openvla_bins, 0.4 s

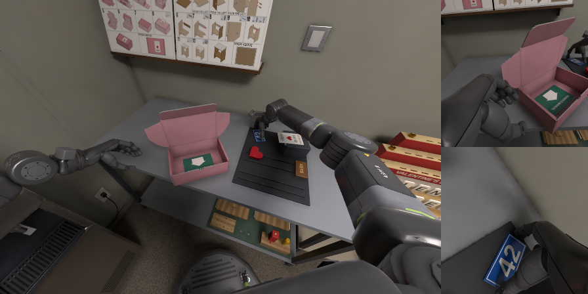R 218 -80 831, 1 76 64, -9 -64 76, 96, tips 15 -12 123, 24 106 124, 6 106 125, -10 40 66, -21 39 60. L -301 45 515, 57 47 68, -4 84 -55, 41, tips 15 -19 124, 21 -75 125, 4 -75 125, -13 -75 121, -28 -77 109. Base. Head -12 44. Camera 1381, 1 -68 -73

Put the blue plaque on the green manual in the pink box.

128 136 131 152 126 130 255 128 128 128 128 128 128 128 128 128 128 128 128 128 128 128 128 128 128 128 128 128 108 128 128 128 128 128 128 128 128 128 128 128 128 128 128 128 128 128 128 128 128
